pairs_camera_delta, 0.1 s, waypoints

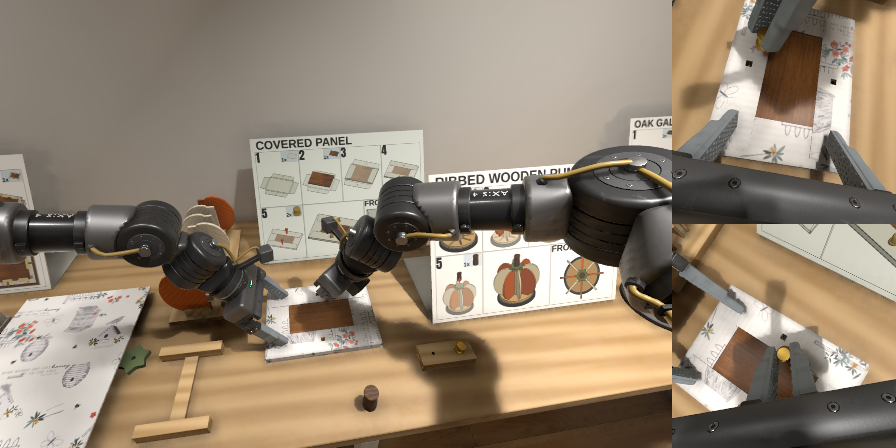R -20 134 651, -39 49 78, 62 -48 62, 15. L -111 184 628, 58 60 56, 12 61 -78, 100. Base. Camera 559, 0 -79 -62

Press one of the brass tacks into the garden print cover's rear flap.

R: position x=-16 y=+1 z=+18 rotation rx=+0.3 ry=-0.4 rz=-0.3 grip=-14 | L: position x=-2 y=+4 z=+5 rotation rx=+0.2 ry=-0.5 rz=+0.8 grip=-1 | base forward=+0 left=+0 turn_left=+0.0
